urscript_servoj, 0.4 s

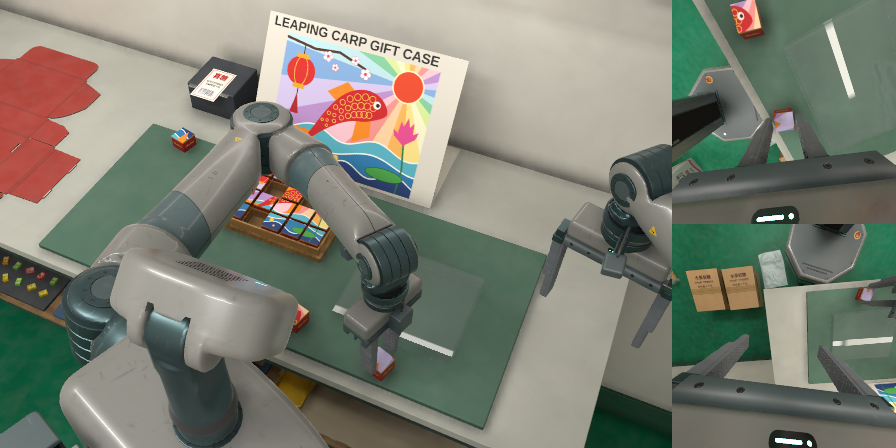R joints 104 35 -84 102 -75 101 -118, 579 -161 1051, -1 0 -100, -12 99 0, 128. L joints 82 28 -86 133 85 -96 17, 407 77 855, 0 0 -100, 100 3 0, 42. Torso joints 626. Base. Camera -91 -339 1921, 46 47 -75, 71 -70 -1
servoj([1.8232, 0.6050, -1.4637, 1.7746, -1.3116, 1.7711, -2.0568]) # right
rq_move(0) # right
servoj([1.4237, 0.4814, -1.4925, 2.3288, 1.4826, -1.6671, 0.3020]) # left
rq_move(171) # left
set_torso([0.626])
set_base([0.000, 0.000, 0.0000])

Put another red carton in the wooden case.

servoj([1.4128, 0.4832, -1.5012, 2.3309, 1.4623, -1.6629, 0.3018]) # left
set_base([0.000, 0.000, -0.0004])
